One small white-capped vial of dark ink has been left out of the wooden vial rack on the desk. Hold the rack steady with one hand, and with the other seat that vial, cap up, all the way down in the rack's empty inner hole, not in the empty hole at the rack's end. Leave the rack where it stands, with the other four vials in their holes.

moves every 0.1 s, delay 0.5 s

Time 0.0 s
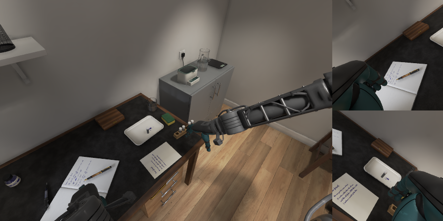C542 R537642355500600501429499571096t515488623i521606624m504606625r487607622e608531304 L451630286500600501571501429096t515512623i521394624m504394625r487393622e407592200

hold
B502500496
B508500487
B517500475
B526500462
B534501450
B540503440
B545505432
B549508427
B552511423
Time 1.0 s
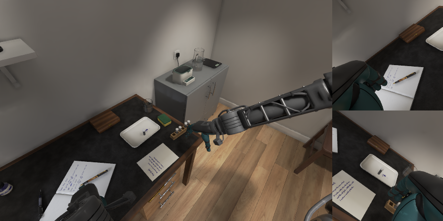C542 R537642355500600501429499571096t515488623i521606624m504606625r487607622e608531305 L451630285500600501571500429096t515512623i521394624m504394625r487393622e408592198

B552514422
B550517423
B546518427
B542519432
B535519440
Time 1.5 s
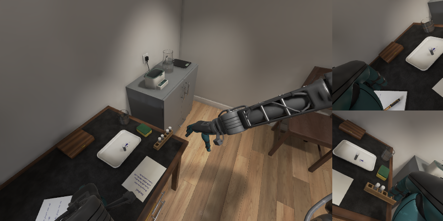C542 R537642355500600501429499571096t515488623i521606624m504606625r487607622e608531305 L451630286500600500571500429096t515512623i521394624m504394625r487393622e409592196

B529517449
B522514461
B514510473
B507505486
hold
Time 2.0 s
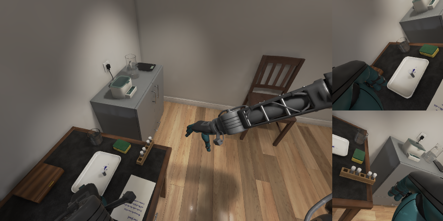C542 R537642355500600501429499571096t515488623i521606624m504606625r487607622e609531305 L451629286500600501571500429096t515512623i521394624m504394625r487393622e409592197

hold
hold
hold
hold
R500501500 L500501500
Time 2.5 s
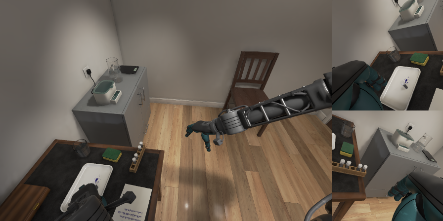C542 R537642355500600501429499571096t515488623i521606624m504606625r487607622e609531304 L451630286500600500571500429096t515512623i521394624m504394625r487393622e407592200

R500505500e500505500 L500505500e500505500
R500512500e500512500 L500512500e500512500
R500520500e501520500 L500520500e500519500
R500525500e502526502 L500525500e500524500
R500527500e503528502 L500527500e500525499
R500525500e502525501 L500524500e500523500
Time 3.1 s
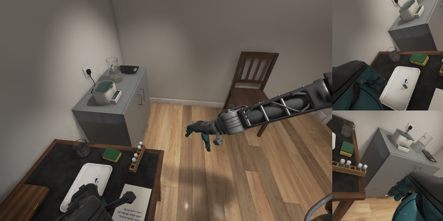C542 R537642355500600501429499571096t515488623i521606624m504606625r487607622e609531304 L451630286500600501571500429096t515512623i521394624m504394625r487393622e407592200

R500522500e500523500 L500522500e500522500
R500520500e500520499 L500521500e500521500
R500520500e500520500 L500521500e500521500
R500520500e500520500 L500520500e500520500
R500518500e498517498 L500517500e500519500
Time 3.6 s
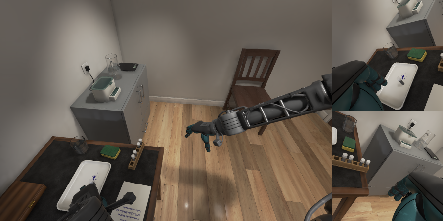C542 R537644355500600501429499571096t515488623i521606624m504606625r487607622e609533305 L451631286500600500571500429096t515512623i521394624m504394625r487393622e407593200

R500511500e496509496 L500511500e500514501
L500503500
hold
hold
hold
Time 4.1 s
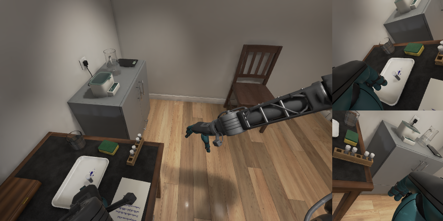C542 R537644355500600501429499571096t515488623i521606624m504606625r487607622e610533305 L451631286500600501571500429096t515512623i521394624m504394625r487393622e407593200

hold
hold
Re509508499
Re515514499
Re518517498
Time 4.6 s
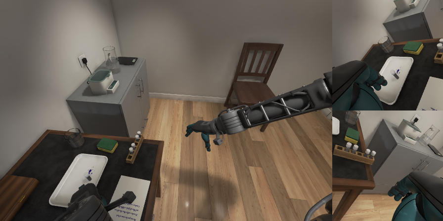C542 R537642355500600501429499571096t515488623i521606624m504606625r487607622e608531304 L451629286500600501571501429096t515512623i521394624m504394625r487393622e407592200

Re518519498
Re519522497
Re519523497
Re518524497
R499500500e516524497
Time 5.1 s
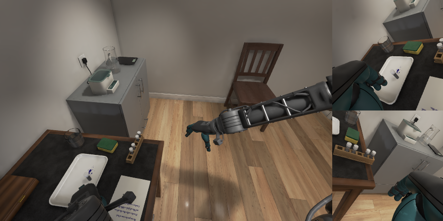C542 R537642355500600501429499571096t515488623i521606624m504606625r487607622e612534304 L451629286500600501571500429096t515512623i521394624m504394625r487393622e407592200

Re514523497
Re513522497
Re511521497
Re511520496
R500500500e508519497
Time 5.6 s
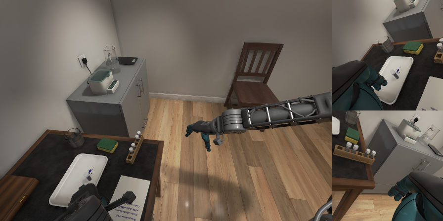C542 R537642355500600501430499571096t515488623i521606624m504606625r487607622e621545302 L451629286500600501571500429096t515512623i521394624m504394625r487393622e407592200

Re506518498
Re505517498
R499499500e506516497
Re504516498
R500500500500499500500e505515497
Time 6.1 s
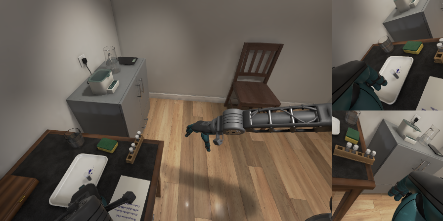C542 R537642355500600501430499571096t515488623i521606624m504606625r487607622e628556301 L451629286500600501571500429096t515512623i521394624m504394625r487393622e407592200

Re503510498
hold
hold
hold
hold
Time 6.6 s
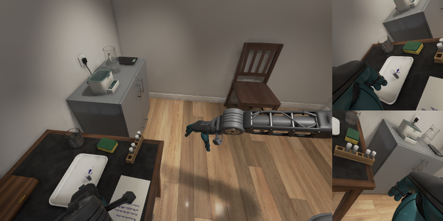C542 R536642355500600501430499571096t515488623i521606624m504606625r487607622e631565299 L451629286500600501571500429096t515512623i521394624m504394625r487393622e407592200

Ri501500500r500494501
Ri502500500m501500500r500467498
Rm502500500r502439474
Ri502500500m502500500r502446453
Rr504473451
Rr501493474
hold
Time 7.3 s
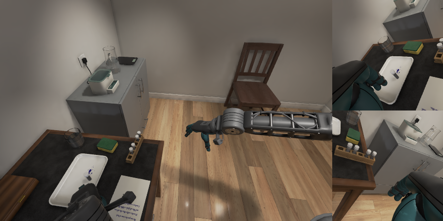C542 R537642355500600500429499571096t515488623i522605624m504606625r487602622e632567299 L451629286500600501571500429096t515512623i521394624m504394625r487393622e407592200

Rr500500496
Rr500501496
Li501500500r500507501
Li502500500m501500500r500533498
Li502500500m502500500r502561474
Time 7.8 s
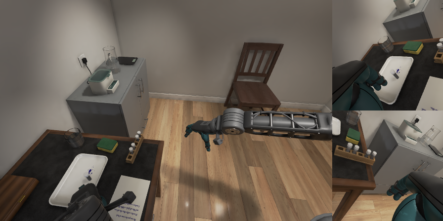C542 R537642355500600500429499571096t515488623i524605624m506606625r490540570e632567299 L451629286500600501571500429096t515512623i521394624m504394625r487393622e407592200

Lr502553453
Lr504527451
Lr501507474
Lr500502493
Lr500500496
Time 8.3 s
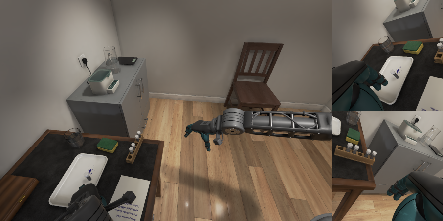C542 R537642355500600500429499571096t515488623i524605624m506606625r490540566e632567299 L451629286500600501571500429096t515512623i522395624m505394625r487418621e407592200

R495496499t500510501i500486501m500489500 L500502503501499499500t500490501i500514501m500511500r500499496
R484489497500501500500t500512501i500485501m500488500 L500506509505497497500t500488501i500515501m500512500
R471481494500502500500t500514501i500488500m500488500 L500510516509495495500t500486501i501512500m500512500
R461475491501503500500t500512500i500489500m500488500 L499514523512493494500t500488500i501511500m500512500
R455471489t500512500i500488500m500488500 L499517527514492493500t500488500i500505500m500512500
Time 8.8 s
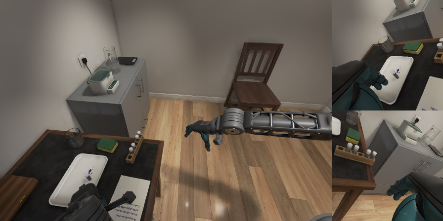C542 R537642355500600500429499571096t515488623i524605624m506606625r490540566e632567299 L451629286500600501571500429096t515512623i523394624m506394625r490461570e407592200

R453470490500502500500t500512500i500488500m500488500 L500517528515491492500t500495500i500505500m500505500
R451472489500503499500t500511500i500490500m500488500 L501517528515491491500t500496500i500503500m500505500
R450475489500503499500t500510500i500495500m500490500 L500518529515491492500t500493500i500505500m500504500r500500499
R449477489500503500500t500502500i500496500m500495500 L500518528515491492500t500498500i500502500m500503500r500501500e510519502
R448480488t500503500m500497500 L501518527516492492500t500489499i499506500m500506499r500500499e511519502
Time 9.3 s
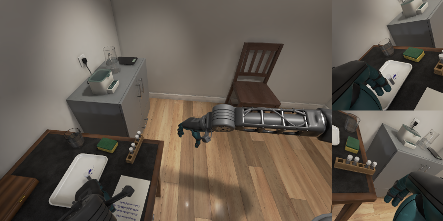C542 R521632351499600501432499573062t515508624i524583626m506586625r490540566e625572308 L451635295508598517578505437063t515492624i524415626m506414625r490460566e409598201

R447484488500503500500i500497500e443510525 L500516524516492492500t500502500i500499500m501500500r500500501e511520500
R446489488500503500500t501513498i499493499m500493498r500500498e440508521 L500514519515491492500t500503500e511521498
R445494487501503500500t500502500i500501500m501500500r501500500e439507516 L500512515515491492500e511521497
R445501487500503500500m500502500r500500501 L500512514515491492500i500499500m500499500e512521497
R445507487500503501500i500504500m500503501r500500501 L501515517514492492500e515520501
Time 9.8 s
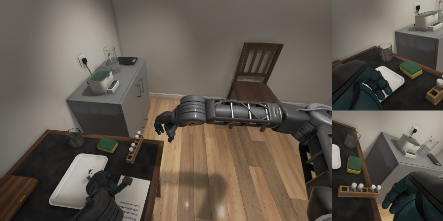C542 R497620346500600500435500576040t515519625i524573626m506574625r490540566e607581322 L452643310517589542587507451052t515486624i524419625m506419625r490460566e413607202

R447514488500503501500 L501520526512493493500e520517510
R449519488501503500500t500499500 L501526533509494495500
R450524489501503500500 L502530537508495496500
R451528489500503501500 L502530534507496496500
R452530489500503501500 L501526527506497497500
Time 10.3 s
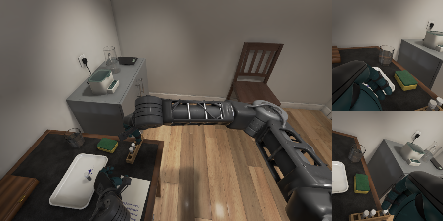C542 R468617340500600500439500580034t515523624i524572625m506572625r490540566e575585332 L452650321520572567594505467054t515488624i524419625m507419625r490460567e419618201

R454530489500503500500 L500518518505497498500e518503513
R456530489 L499509508e508500507
R458530490501501501500
R460533491501501501500e464508478
R465532492500501501500
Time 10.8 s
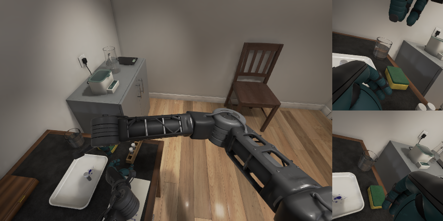C542 R441628334500600500444500583036t515522624i523572625m506572625r490540566e547591329 L452663338520559579597500476054t515488624i524419625m507419625r490460567e433626210

R472527494500501501500
R481519497
R491510499
hold
hold
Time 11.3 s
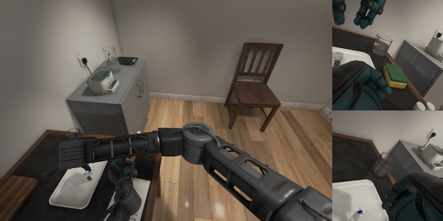C542 R419645328501600500447500585036t515522624i523572625m506572625r490540566e524596319 L452667341519556581597500478054t515488624i524419625m507419625r490460567e438627213

hold
R499511501 L499505509
R497523503 L497511517
R498530504 L499513520500501500500
R498530504 L499513516
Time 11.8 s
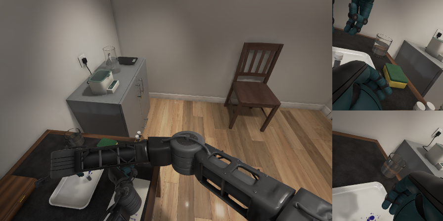C542 R412651327500600500447500585036t515522624i523572625m506572625r490540566e516599312 L452667341519556581597500478054t515488624i524419625m507419625r490460567e438627213

R498527502 L500513511
R498523501 L501514509
R500520500 L502514508
R500518500e498504496 L502512507
R500511500 L501507504
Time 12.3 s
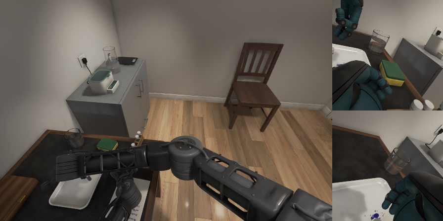C542 R411660328500600500447500585036t515522624i523572625m506572625r490540566e515602310 L452671348519556581597500477054t515488624i524419625m507419625r490460567e442626217

L500503501
hold
hold
R501500501t500506500i500495500m500494500 Lt500494500i500506500m500506500
R501499501t500512500i500489500m500488500 Lt500488500i500512500m500512500
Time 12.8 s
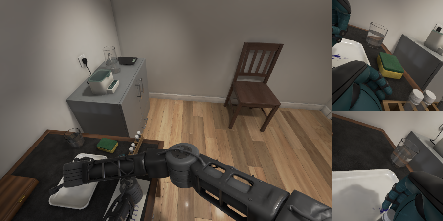C542 R410672329500600500447500585036t515522624i523572625m506572625r490540566e514606306 L452678352519556581597500477054t515488624i524419625m507419625r490460567e451625223

R500499501t500512500i500489500m500488500 Lt500488500i500512500m500512500
Rt500504500i500490500m500494500 Lt500490500i500506500m500505500
Rt500504500i500495500m500496500 Lt500497500i500505500m500504500
Rt500502499i500500499m500498499 Lt500500499i500501499m500502499r500500499
Rt501508498i500499499m500495498r500500498 Lt500497499i500503499m499504499r500500497
Rt500502499i500499500m500498499r500500499 Lt500497499i500501500m499503499
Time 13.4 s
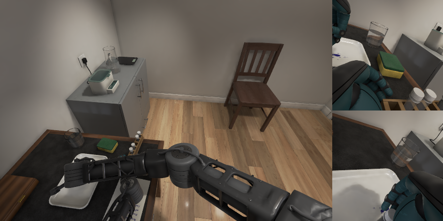C542 R411672329500600500447500585025t515527625i524567625m506566626r490540566e514606306 L452678352519556581597500477043t515482624i524424626m507425625r490460567e452625223

R500498500t500505499i500496500m500497499r500500499 Lt501496499i500502500r500500497
R500486500500499500500t500504499r500500497 Lm500503499r500500497
R501472500500497500500t500505499 Lt501495499r500500497
R502460502500496500500t500506498m500497499r500500497 Lt500494499i500502499m500504499r500500497
R505455505500496500500t500507498r500500497 L500500500t500493499i499503499r500499497
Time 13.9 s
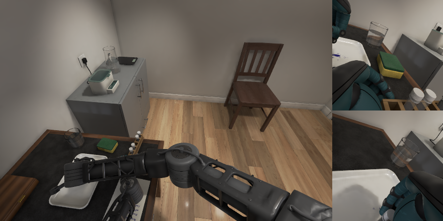C542 R410672329500600500447500585009t515535624i524559625m506558625r490540566e514606306 L452678352519556581597500477029t515476624i524433625m507432625r490460565e452625223

R511458512500495500500i499497499m500496499e516481520
R519466519500493500500t500507498i499496499r500501497 Lm500504499r500499498
R523479522500489500500 Li500503500r500499498
R524490522500484501500t500504499i499497499m499497499r500501498
R528498527500483501500t500502499i499498499m500498499r500501500
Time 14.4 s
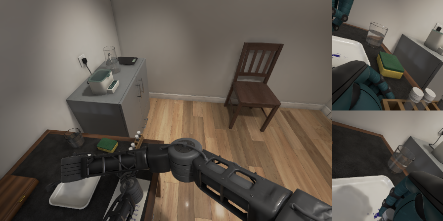C542 R411662329500600500444500583007t515535624i524557625m506558625r490540562e516603310 L452678352519556581597500477027t515475624i524434625m506433625r490460560e452625223

R534500534500483501500m500498499r500500501
R538500537500484501500t500504499r500500502e544497517
R539500538500484501500t501508498i500497499m500497498r500500501e544495514
R539500538500484501500t501510497i500496499m500496498r500501499e539495511
R539501538500484500500t501508498i500497499r500501498
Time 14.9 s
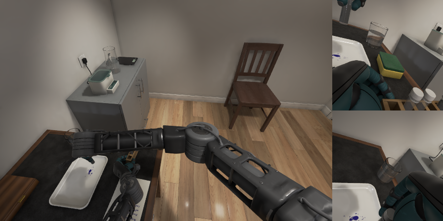C542 R421646339499600501428498570007t515535624i524557625m506558626r490542558e534597323 L452678352519556581597500477026t515475624i523434625m507433625r490458557e452625223

R538500537500484501500t500508498i499496499r500501498
R536500535500484501500t501509497i499495498m499495498r500500498
R529503528501486501500t500508498i499496499m499496499
R521508520501489500500t500505499i499498499m500498499
R513519513500494500500i499497499m500497499
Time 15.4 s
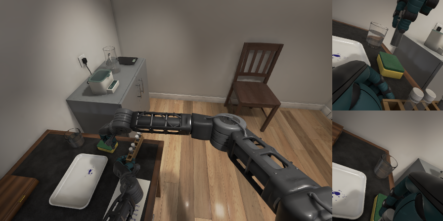C542 R441646359497600501411497546006t515536624i524557625m507557625r490542558e555595330 L452678352519556581597500477026t515475624i524434625m507433625r490458557e452625223

R508528509t500504499i499498499m500498499r500500501
R504531503t500503499m500499499r500499502
R502527501r500499503
R500516500t500502499i500499500m500499500r500499503e497503499
Rt500504499
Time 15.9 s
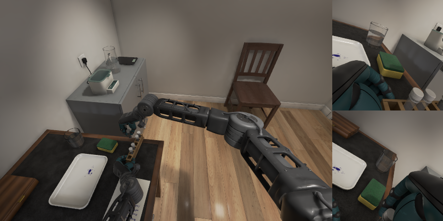C542 R456647373495600501403495525006t515536624i524557625m506557625r490543556e563596330 L452678352519556581597500477026t515475624i524434625m507433625r490458557e452625223

Rt500506498i500497499m500497499
Rr500501499
R501501500
R502504501497500501500t501505499i499497499
R504508501494500502500t501506499m500496499r500500499
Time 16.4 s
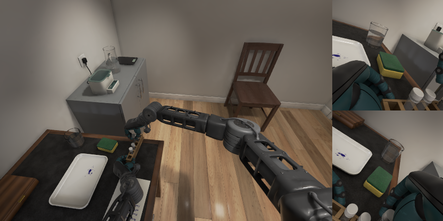C542 R459661375496600501403496523008t515535624i523557625m506558625r490541559e562601329 L452678352519556581597500477026t515475624i524434625m507433625r490458557e452625223

R503510501495500502500i499496499
R501511500m500497499r500500498
R500511500t500504499i499497499m500498499r500500499
R500512500t500503499i499499499m500499499r500500501
R500513500
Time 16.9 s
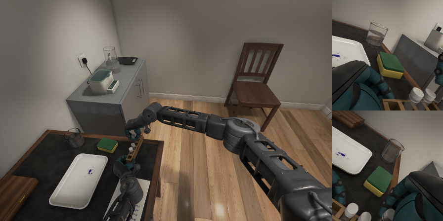C542 R459661376495600499403495523007t515535624i524557625m506558625r490542559e562601329 L452678352519556581597500477026t515475624i524434625m507433625r490458557e452625223

R500512499t500503499i500499500r500499502
R500510500r500499502
R500507500t500504499i500498500
hold
hold
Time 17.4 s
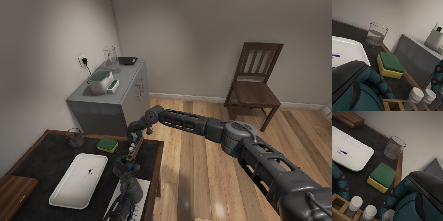C542 R459667376493600495403495523007t515535625i523557625m507557626r490542558e561604328 L452678352519556581597500477026t515475624i524434625m507433625r490458557e452625223

Rt500503499
Rt500502500r500500501
Rt500501500i500499500m500499500 Lt501495499m500503499r500499500
Rt500501500 Lt500498500i500501500m500501500r500499500
Rt500499500i500501500m500501500r500500499 Lt500501500i500499500m500499500r500501500
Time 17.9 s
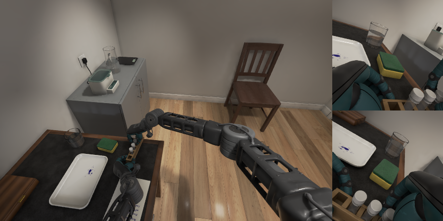C542 R459671376493600495403494523007t515535624i524557625m507558625r490541560e560606327 L452678352519556581597500477026t515475624i524435625m507433625r490458557e452625223

Rt500497500i500503500m500503500 Lt500503500i500497500m500496500r500501500
Rt500495500i500506500m500506500 Lt500505500i500495500m500494500
Rt500487500i500514500m500514500r500499503 Lt500513500i500485500m500485500r500501504
Rt500489500r500499504 Lt500510500i500487500m500489500r500501505
Rm500507500r500500504 Lt500506500r500501506
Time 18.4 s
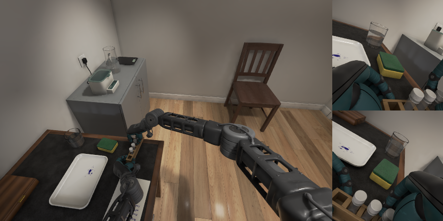C542 R459671376493600495403494523008t515535625i524558626m507558626r490541561e560606327 L452678352519556581597500477027t515476624i524434625m507433625r490457557e452625223

Rr500500503 Lr500501505
hold
Lr500500502
hold
Lr500500501
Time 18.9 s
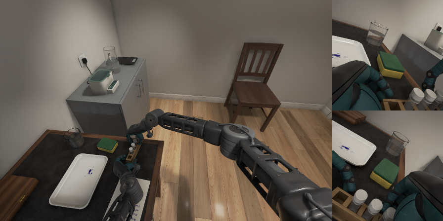C542 R459672376493600495403495523032t515523625i524570626m507571625r490540563e560606327 L452678352519556581597500477051t515487624i524421625m507419625r490459560e452625223

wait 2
R501499500 L500500499
hold
L499500499
R500499500 L499498499
R500497500 L499494496
R500492500 L499488493
R500482500 L497482490e479499490
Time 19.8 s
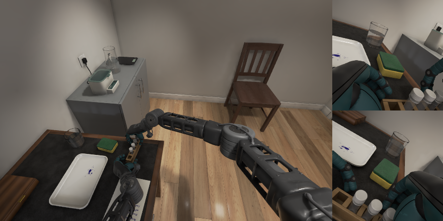C542 R459671375493600495403495523037t515521625i524573626m507572625r490540566e560606327 L452678352519556581597500477055t514488624i524419625m507418625r490460566e452625223

R501472500 L496476487e474497487
R504465501 L496471484e473498484
R508463502 L496467481e473498482
R511460502 L495463479e472495482
R513459502 L494461478e473493482
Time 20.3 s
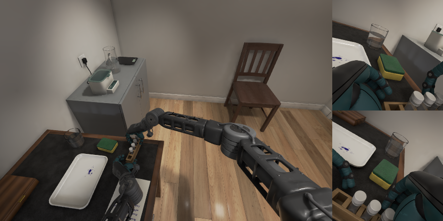C542 R460670376493600495403495523037t515521625i524573626m507572625r490540566e561606327 L452675351519556581597500477055t515488624i524419625m507418625r490460566e448626221

R511465502 L495467481e478493486
R509475502 L497476486
R505488500 L499487493
R501496500
R500500500
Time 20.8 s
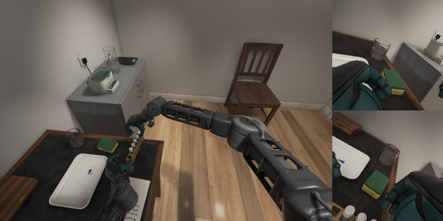C542 R463652376493600495403494523037t515521625i524573626m507572625r490540566e567598330 L450660341519556581597500477055t515488624i524419625m507418625r490460566e434624212

hold
hold
hold
hold
hold
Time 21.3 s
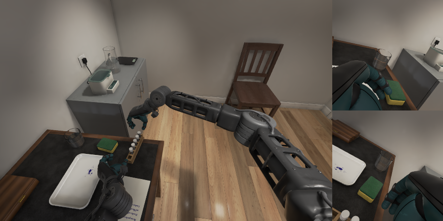C542 R466641376493600495403494523037t515521625i524573626m507572625r490540566e571594331 L448649335519556581597500477055t515488624i524419625m507418625r490460566e427622208

hold
hold
hold
hold
hold
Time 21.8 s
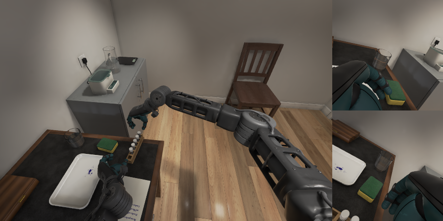C542 R466641377493600495403494523037t515521625i524573626m507572625r490540566e571594331 L448649335519556581597500477055t515488624i524419625m507418625r490460566e427622208

hold
hold
hold
hold
hold
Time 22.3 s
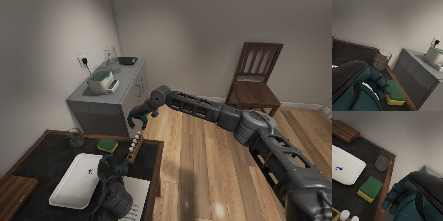C542 R466641377493600495403494523037t515521625i524573626m507572625r490540566e571594331 L448649335519556581597500477055t515488624i524419625m507418625r490460566e427622208

done
